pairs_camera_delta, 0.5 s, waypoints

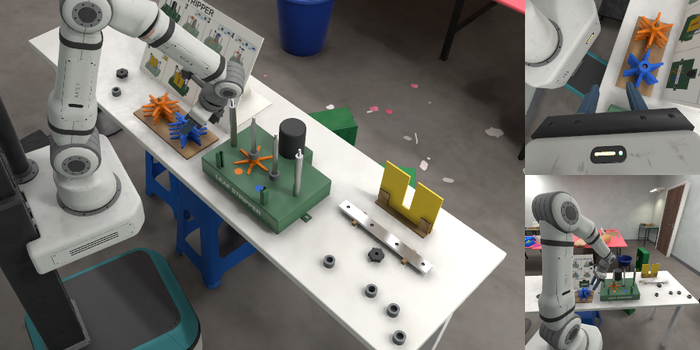R -190 -134 1574, -50 39 77, 40 -68 61, 48. Base. Camera 1252, 1 -66 -75

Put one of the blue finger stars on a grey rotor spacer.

position x=-19 y=-33 z=+48 rotation rx=+0.5 ry=-29.9 rz=-33.6 | base forward=+0 left=+0 turn_left=+0.0
